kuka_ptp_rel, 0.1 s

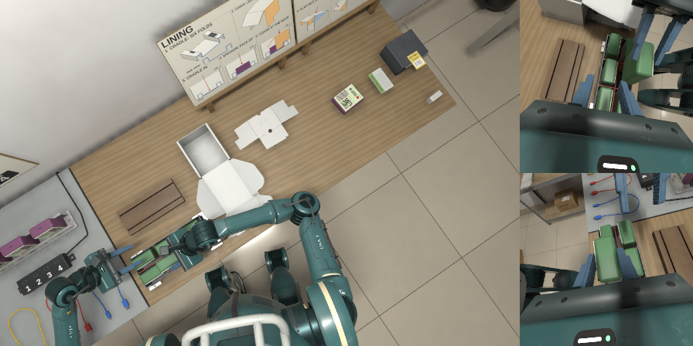R joints 60 8 -72 107 -103 63 -16, 298 179 192, -20 71 -67, 97 26 -1, 37. L joints -7 60 20 124 -77 87 -46, 347 277 207, 17 -66 -73, -97 -26 1, 43. Torso joints 413. Base. Camera 324 -120 1267, 14 -4 -99, -31 -95 0

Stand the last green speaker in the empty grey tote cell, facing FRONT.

R: PTP_REL {A1 -1.59, A2 0.44, A3 -1.27, A4 -0.60, A5 -1.13, A6 -1.40, A7 -1.29}
R: GRIP(27.4)
